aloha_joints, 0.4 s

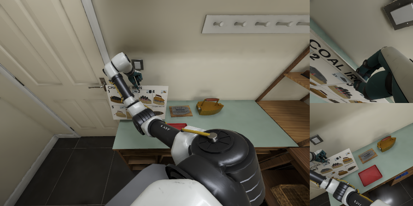R joints 51 3 75 -28 -109 18, 559 -340 334, -31 -13 -94, 75 -64 -16, 0, tips 15 39 124, 23 51 125, 6 52 124, -10 43 56, -22 42 51. Torso joints 458. Base. Camera 55 -56 761, 52 -46 -72, -66 -75 0
[0.885, 0.053, 1.306, -0.495, -1.898, 0.313, 0.00, 0.015, 0.039, 0.124, 0.023, 0.051, 0.125, 0.006, 0.052, 0.124, -0.010, 0.043, 0.056, -0.022, 0.042, 0.051, 0.458, 0.000, 0.000, 0.000]

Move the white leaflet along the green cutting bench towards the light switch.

[0.835, 0.039, 1.242, -0.506, -1.813, 0.403, 0.00, 0.018, 0.058, 0.117, 0.021, 0.040, 0.120, 0.005, 0.046, 0.121, -0.010, 0.044, 0.055, -0.022, 0.042, 0.051, 0.458, 0.000, 0.000, 0.000]
